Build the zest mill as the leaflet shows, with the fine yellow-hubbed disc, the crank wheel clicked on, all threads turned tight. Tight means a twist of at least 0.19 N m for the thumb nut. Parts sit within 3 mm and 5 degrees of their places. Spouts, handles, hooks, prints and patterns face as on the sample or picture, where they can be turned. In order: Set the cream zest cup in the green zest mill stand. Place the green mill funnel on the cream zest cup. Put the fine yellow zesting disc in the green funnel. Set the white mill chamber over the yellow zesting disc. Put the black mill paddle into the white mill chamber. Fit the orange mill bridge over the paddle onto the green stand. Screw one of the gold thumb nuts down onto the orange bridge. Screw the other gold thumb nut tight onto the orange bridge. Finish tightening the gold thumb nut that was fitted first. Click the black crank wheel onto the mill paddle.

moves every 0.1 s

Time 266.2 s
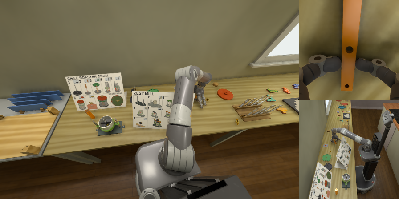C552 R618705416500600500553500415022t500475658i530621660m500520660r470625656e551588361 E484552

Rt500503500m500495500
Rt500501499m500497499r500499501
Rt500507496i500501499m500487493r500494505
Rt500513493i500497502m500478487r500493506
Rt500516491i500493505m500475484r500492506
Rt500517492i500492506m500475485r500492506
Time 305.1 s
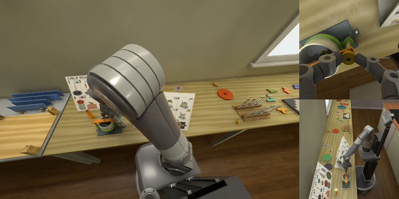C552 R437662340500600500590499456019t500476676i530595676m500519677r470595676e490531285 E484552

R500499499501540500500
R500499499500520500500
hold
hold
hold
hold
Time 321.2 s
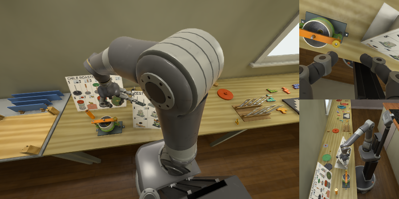C552 R446629350500600501593500536040t500467676i530625657m500531678r470625657e511524284 E484552

R527466531499488499500
R530471534499488499500
R533480537500489499500
R536488538500489500500
R538496537500488500500
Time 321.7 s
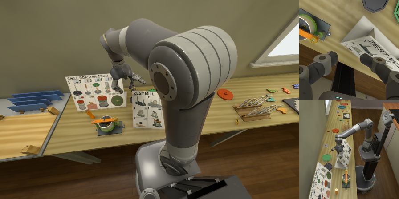C552 R464615369500600500583500556040t500467676i530625657m500531678r470625657e514524286 E484552

R539503537500488499500
R539510536500489499500
R539516533501489500500
R538521531501488500500e491506517
R538525529501488500500
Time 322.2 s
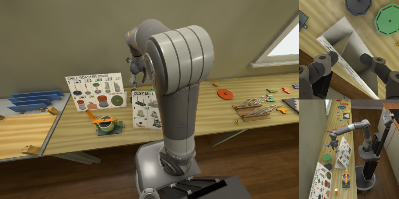C552 R486621388500600499568500574040t500467676i530625657m500531678r470625657e510527296 E484552

R535530527501488500500
R535533524501489500500
R535535522501489500500
R534536521501488500500
R533537521501488499500
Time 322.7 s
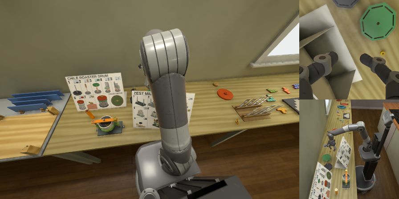C552 R506640401500600500549500587040t500467676i530625657m500531678r470625657e508532310 E484552

R534537520501489499500
R535537519501489500500
R535537519501488501500
R535536519501488500500
R535536518501489500500
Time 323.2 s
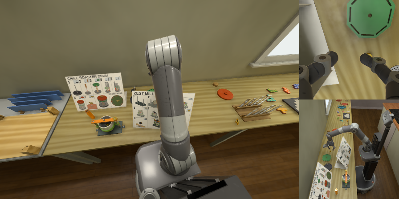C552 R526660411500600499528500596040t500467676i530625657m500531678r470625657e511541328 E484552

R535537517501489500500
R535537517501488500500
R535536517501488500500
R534535516501489500500
R528529513501491500500
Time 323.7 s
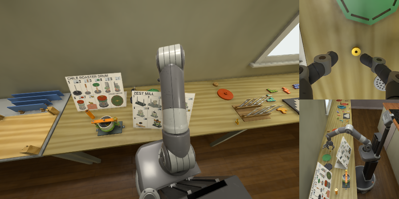C552 R546681421500600499505501600040t500467676i530625657m500531678r470625657e522554344 E484552

R521522510501493500500
R511511505
hold
R499500500
hold
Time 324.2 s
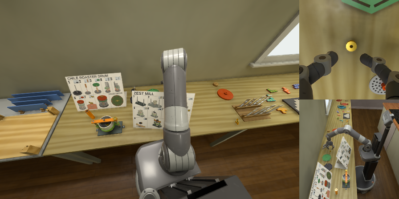C552 R552687423500600500499500600040t500467676i530625657m500531678r470625657e526559348 E484552

R500502500
R499508502
R498516503
R499523504
R500526503
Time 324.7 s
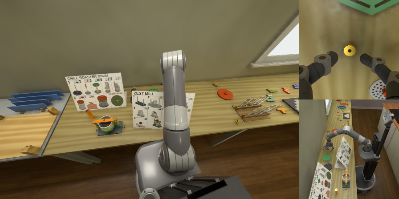C552 R552694424500600500499500600040t500467676i530625657m500531678r470625657e526563351 E484552

R500522502
R500516501
R500508500
R500502499
hold
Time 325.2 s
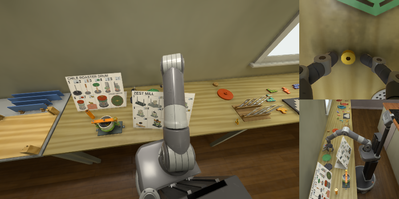C552 R552700425500600500499500600040t500468676i530625657m500531678r470625657e527567354 E484552

hold
Rt500504500m500496500
Rt500505500
Rm500495500
Rt500505500m500495500
Rt500505500m500496500
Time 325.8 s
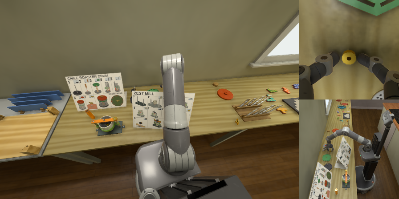C551 R552700425500600500499500600031t500471676i530625657m500525678r470625657e527567354 E484552

Rt500505500m500496500
Rt500505500m500496500
Rt500505500m500496500
Rt500506500m500495500
Rt500503499m500497499r500499500
Rt500506498i500497502m500492497r500496504
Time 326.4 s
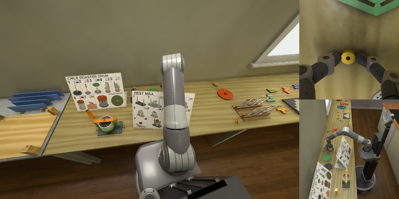C551 R552700425500600500499500600024t500473676i530624657m500521678r470624658e527567354 E484552

Rt500510496i500493506m500487494r500493506
Rt500511496i500493506m500487495r500492506
Ri500492506m500487496r500490508
Ri500492506r500494505
Ri500492506m500486495r500497502
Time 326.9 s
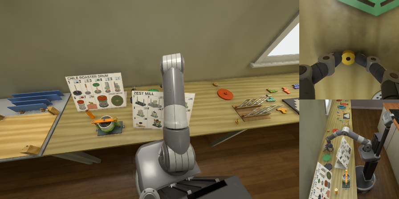C551 R552701425500600500499500600022t500475675i530613667m500520678r470610669e527567354 E484552

Ri500492505r500498501
R499499501i500492505r500498501
R498487500500496500500r500496502
R495472499500491500500i500494503r500495503
R487461496500485500500r500495503
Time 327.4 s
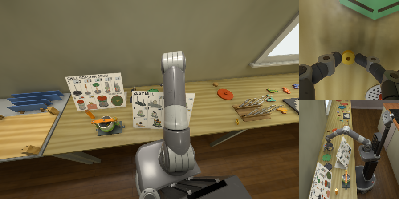C552 R550692424500600500489500599022t500475675i530602673m500520678r470605672e526563351 E484552

R477457494500479500500i500495502r500495503e491473478
R469458492500476500500i500495502e489473477
R464461491500475500500
R463463491499475500500i500496502
R462465490499475500500
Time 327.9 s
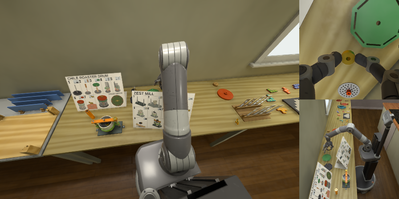C552 R531670420500600501445499584022t500475675i530596676m500520678r470601674e522549339 E484552

R461466490499475500500
R461465489499476500500
R463465489499476500500
R462465489499476500500
R462465488500476500500
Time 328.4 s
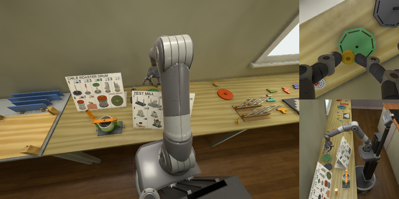C552 R510651414500600500413500549022t500475675i530594677m500520678r470601674e518539326 E484552

R462466487500476500500
R462468486499476500500
R460469486499475500500
R458473484499475500500
R457479481499476500500
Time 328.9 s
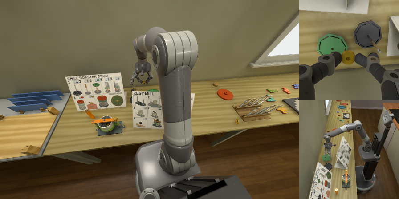C552 R487634406500600500400500502022t500475675i530594677m500520678r470601674e515534317 E484552

R455489479500476500500
R454499477500476500500
R454505476499476500500
R454507474499476501500
R456509473500476501500
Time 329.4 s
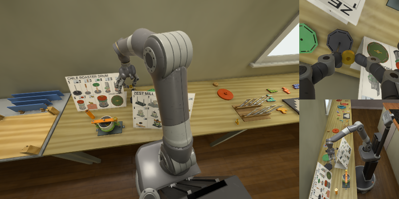C552 R461634393500600500410500456022t500475675i530594677m500520678r470601674e510533313 E484552

R457509472500476500500
R458509470500476500500
R459510469500476501500
R460509468499476501500
R460509467500475500500
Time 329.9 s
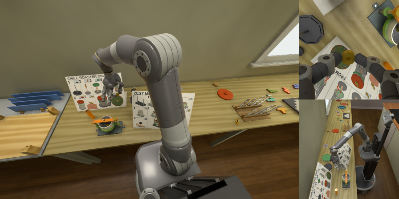C552 R437640376500600500440500420022t500475675i530594677m500520678r470601674e504534313 E484552

R461509467500475500500
R462509465500476501500
R463509464500476501500e484504496
R464509463500476500500
R464509462500476500500
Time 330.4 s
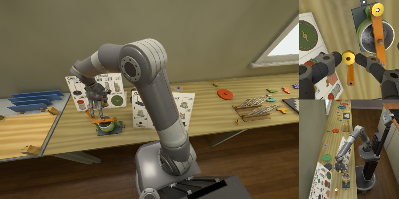C552 R416645356501600500485500401022t500475675i530594677m500520678r470601674e496536312 E484552

R465510462500476501500
R466509462499475501500
R467509463499476500500
R472507470500481500500
R480506477500486501500
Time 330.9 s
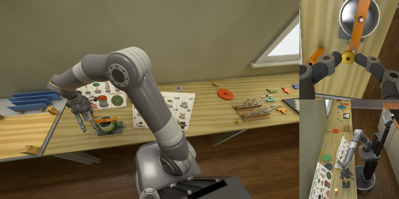C552 R398650338501600500527500404022t500475675i530594677m500520678r470601674e486541312 E484552

R490502488500492501500
R498500498
hold
R501500500
hold
hold
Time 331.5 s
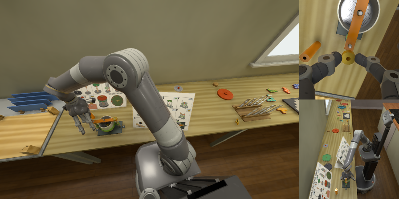C552 R396650336500600500531500405022t500475675i530594677m500520678r470601674e484542312 E484552

R501507499
R502515498
R502517498
R502515499
R502512499
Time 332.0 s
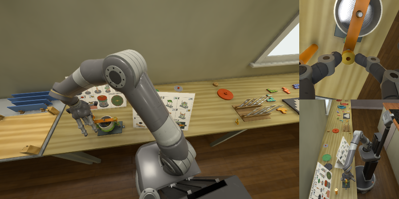C552 R397658335500600500531500405022t500475675i530594677m500520678r470601674e483544313 E484552

R501509499
R500508500
R500508500
R500505500
hold
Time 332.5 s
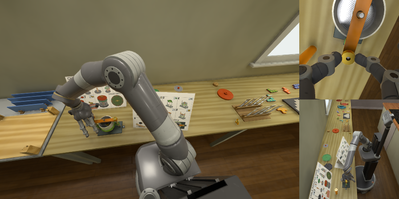C552 R397662335500600500531500405022t500475675i530594677m500520678r470601674e481545314 E484552

hold
R500500500500522500500
R500500500500544500500
R499500500500551500500
R500500500500551500500
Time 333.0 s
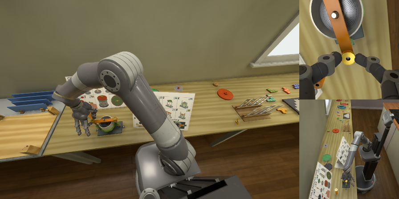C552 R397662335500600500469500405022t500475675i530594677m500520678r470601674e480544311 E484552

R500500500500551500500
R500500500500550500500
R500500500500550500500
R500500501500551500500
R500500501500551500500e493499485
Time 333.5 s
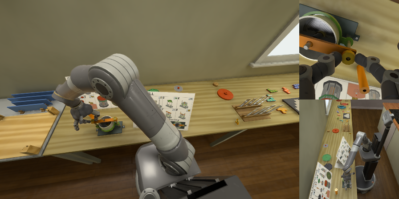C552 R397662335500600500403500474022t500475675i530594677m500520678r470601674e477543305 E484552

R501500501500550500500
R501500500501550500500
R501500500500551500500
R501500500500551500500
R501500500500550499500
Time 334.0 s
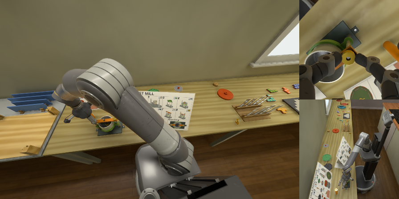C552 R397662335500600500425500567022t500475675i530594677m500520678r470601674e474543297 E484552

R501500500500550500500
R501501500500551500500
R502500500500551500500t500509498m500485494
R501500500500551500500
R502500499500550500500
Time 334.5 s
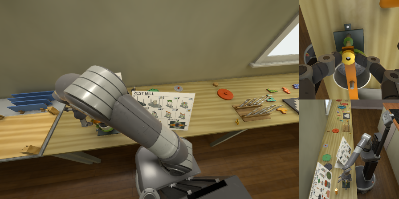C552 R397662336500600500515500599022t500475676i530594677m500520677r470601674e470543291 E484552

R502501499500550500500
R501501499500551500500e491504483
R501500499500551500500
R501500499500550500500
R501501499500550500500
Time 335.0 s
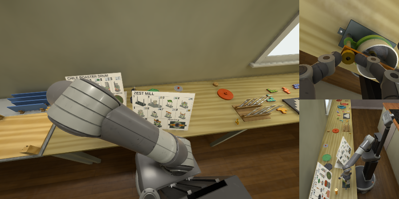C552 R398662335499600500591501542022t500474676i530594677m500520677r470601674e466545282 E484552

R500501498500551499500
R500500498500551499500
R500501499500550500500
R500501499500546500500
R500500499500529500500
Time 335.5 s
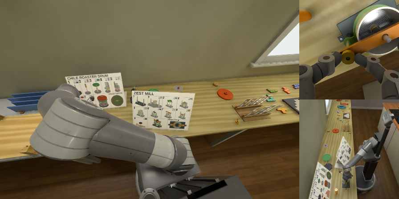C552 R398662335500600500588500453022t500474676i530594677m500520677r470601674e461549274 E484552

hold
hold
hold
R500500500501500499500t500505499m500493498
R500500501501496499500t500499500m500499500
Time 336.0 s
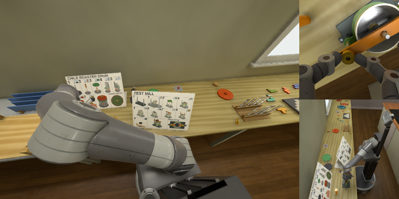C552 R398662335500600501587500451023t500474676i530594677m500520678r470601674e461549273 E484552

R500500501500477499500t500498500m500501500
R500500501499457500500t500497500m500502500
R500500501499449500500t500496500m500503500
R501499501500448500500t500497500m500504500
R500499500500448500500i500513494m500504500r500510494
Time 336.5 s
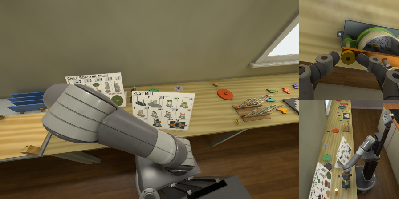C552 R398662336501600501594499533031t500470676i530595676m500524678r470601674e465546280 E484552

R500500500499448500500i500517491m500504500r500514491
R500500501499448500500i500517490r500513491
R500500501500448500500i500513491r500512491
R500499500500448500500i500511491r500511491
R500499499499449500500i500509492
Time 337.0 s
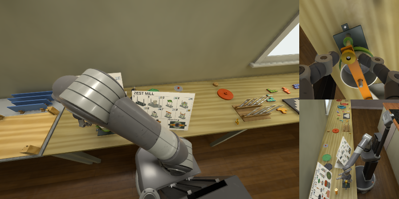C552 R397662336501600501521499598035t500470676i530618662m500528678r470621660e469544289 E484552

R500500500499449500500i500507494r500505496
R500500501499448500500i500505496
R500500500500448500500r500501499e504499510
R500500500500448500500
R500500499500448499500
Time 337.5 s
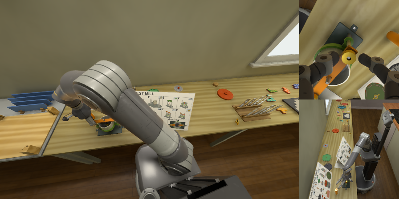C551 R397662336501600501428500569035t500470676i530625657m500528678r470622659e472543296 E484552

R500500500499449499500r500503497
R500500500499449500500
R500500500499448500500
R500499499500448500500
R500500500500448500500
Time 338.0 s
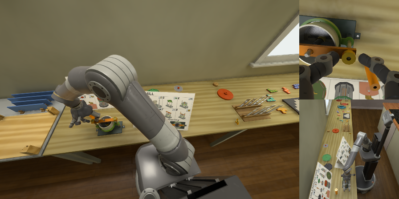C552 R397662335500600501403501475035t500470676i530625657m500528678r470622659e476543303 E484552

R501500500500448500500
R501500500499449499500
R501500500499448499500
R500500500500448500500
R500500500500448500500
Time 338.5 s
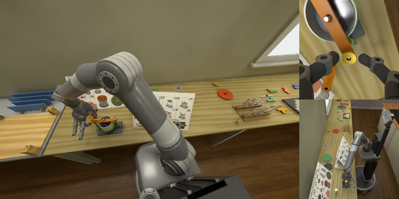C552 R397662335501600501471501404035t500470676i530625657m500528678r470622659e479544310 E484552

R501500500499449500500e504502509
R501500500499449500500
R500500499500448500500
R501500500500448500500
R501500501500452499500
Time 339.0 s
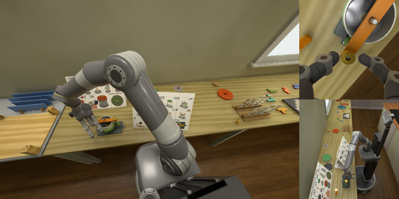C552 R398662335501600501565500424035t500470676i530625657m500528678r470622659e482546316 E484552

R500500501500471499500
R500500500500490500500
hold
hold
Rt500505499m500496500r500503497
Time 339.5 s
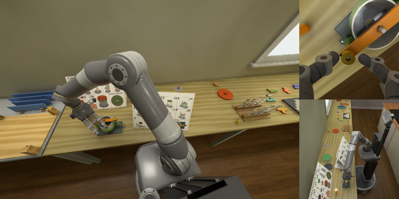C552 R398662335501600501577500436035t500470676i530625657m500528678r470622659e483546318 E484552

Rt500506499
Rt500506500m500496500
Rt500505500m500496500r500503497
Rt500499500m500496500
Rm500496500
Rt500503499m500498499
